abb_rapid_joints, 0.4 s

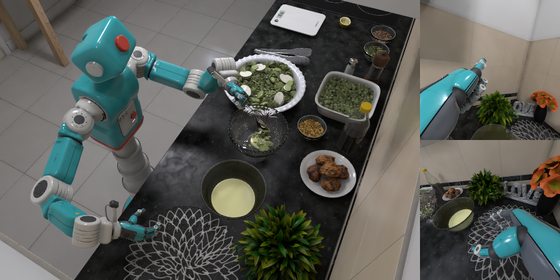R joints 65 73 -37 74 -61 74 -149, 385 -286 1100, 0 86 -50, 97 -13 -23, 41, tips 10 6 82, 14 56 82, 3 56 82, -8 56 81, -18 58 72. L joints 75 12 -15 82 60 -61 49, 470 20 1240, 18 -94 -29, -93 -7 -36, 0, tips 36 -66 51, 15 -31 37, 3 -30 35, -8 -28 32, -20 -28 31. Torso joints 382. Camera 719 -502 1936, -31 49 -82, 88 48 -4
T_ROB_R: MoveAbsJ [65.0,73.2,-36.8,73.6,-61.3,73.6,-149.1], vmax, fine, tool0;
T_ROB_R: g_MoveTo 40.9;
T_ROB_R: Set_thumb [9.9,5.6,82.0];
T_ROB_R: Set_index [13.8,56.3,82.3];
T_ROB_R: Set_middle [2.7,56.4,82.4];
T_ROB_R: Set_ring [-8.3,56.2,80.6];
T_ROB_R: Set_little [-17.9,58.1,72.3];
T_ROB_L: MoveAbsJ [74.7,12.4,-14.9,82.3,59.6,-60.6,49.3], vmax, fine, tool0;
T_ROB_L: g_MoveTo 0.0;
T_ROB_L: Set_thumb [35.7,-66.3,51.5];
T_ROB_L: Set_index [15.2,-31.4,37.4];
T_ROB_L: Set_middle [3.2,-30.0,35.3];
T_ROB_L: Set_ring [-8.4,-28.3,31.6];
T_ROB_L: Set_little [-19.6,-27.9,30.6];
Set_torso [381.9];

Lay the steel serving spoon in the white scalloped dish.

T_ROB_R: g_MoveTo 41.3;
T_ROB_R: Set_thumb [9.9,5.1,81.8];
T_ROB_R: Set_index [14.1,55.5,82.7];
T_ROB_R: Set_ring [-8.1,56.1,80.6];
T_ROB_L: MoveAbsJ [74.8,12.4,-15.0,82.3,59.6,-60.6,49.3], vmax, fine, tool0;
T_ROB_L: Set_thumb [35.6,-66.4,51.4];
T_ROB_L: Set_index [15.4,-33.9,36.2];
T_ROB_L: Set_middle [3.2,-32.7,34.2];
T_ROB_L: Set_ring [-8.6,-30.9,30.1];
T_ROB_L: Set_little [-19.7,-29.4,29.6];
